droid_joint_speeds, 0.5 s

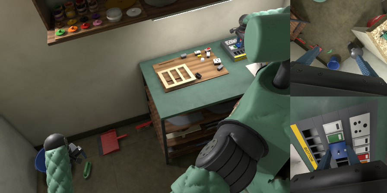R joints 14 83 -46 67 97 -58 103, 511 -965 887, 0 0 -100, 82 -57 0, 45. L joints 28 68 -30 112 72 -97 32, 649 499 1094, 0 0 -100, 0 100 0, 110. Torso joints 886. Base. Camera 16 539 2076, 49 -43 -76, -76 -64 -12

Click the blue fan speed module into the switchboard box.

[0.01, -0.05, 0.00, -0.05, -0.02, 0.01, -0.02, 0.68, 0.01, -0.01, 0.00, 0.00, 0.00, -0.01, 0.00, 0.00, -0.001, 0.000, 0.000, 0.000]
